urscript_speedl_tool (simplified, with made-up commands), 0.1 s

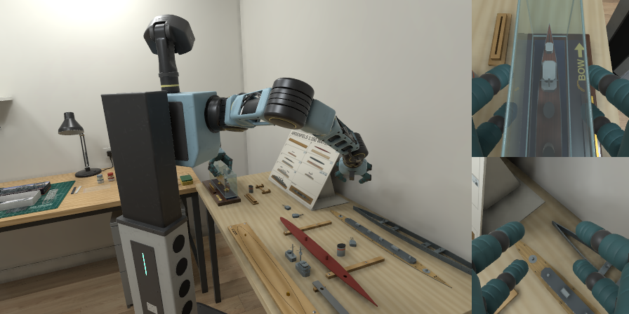R 395 345 922, 32 64 70, 91 0 -42, 40, tips 19 -28 131, 19 28 131, -19 28 131, -19 -28 131. L -92 422 1282, 25 67 -70, -94 0 -34, 54, tips 19 34 131, 19 -36 131, -19 -36 131, -19 34 131. Base. Camera 537, -2 27 96, 100 6 0

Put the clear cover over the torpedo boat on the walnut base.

right: speedl(in_tool([0.000, 0.000, 0.000, 0.00, 0.00, 0.00]), a=5)
right: rq_move(164)
right: set_thumb([0.000, 0.000, 0.000])
right: set_index([0.000, 0.000, 0.000])
right: set_middle([0.000, 0.000, 0.000])
right: set_ring([0.000, 0.000, 0.000])
left: speedl(in_tool([-0.015, 0.000, 0.016, 0.00, 0.00, 0.00]), a=5)
left: rq_move(167)
left: set_thumb([0.000, 0.000, 0.000])
left: set_index([0.000, 0.000, 0.000])
left: set_middle([0.000, 0.000, 0.000])
left: set_ring([0.000, 0.000, 0.000])
set_base([0.000, 0.000, 0.00])
